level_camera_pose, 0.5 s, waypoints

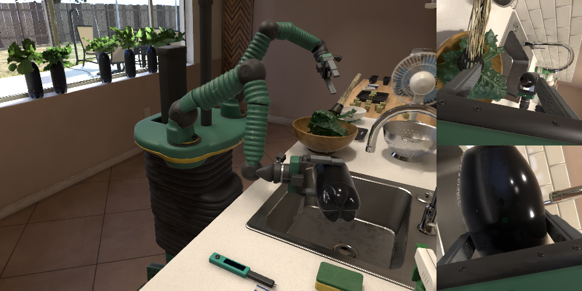R 366 479 879, 98 0 -21, 0 -100 -2, 102. L 526 308 1456, 11 52 -85, -17 -83 -53, 96. Base. Camera 588, 0 39 92, 100 -1 0
R591620470598500479500400498102 L631577614511552415483417447096 B500500500

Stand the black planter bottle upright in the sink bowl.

R599625472600502502502415448093
